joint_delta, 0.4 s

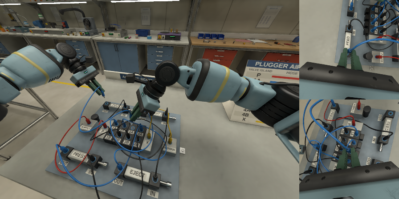R joints 119 21 -82 97 107 -67 -29, 468 59 120, -13 57 -81, 98 22 -1, 12. L joints 124 33 -88 49 125 -96 -92, 628 243 123, -19 -55 -81, -94 35 -1, 12. Torso joints 366. Base. Head -1 41. Camera 213 -1 425, 76 -1 -65, -1 -100 0

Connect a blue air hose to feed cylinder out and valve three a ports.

R480502487504482516494488 L480501498502494517489488 B500500500
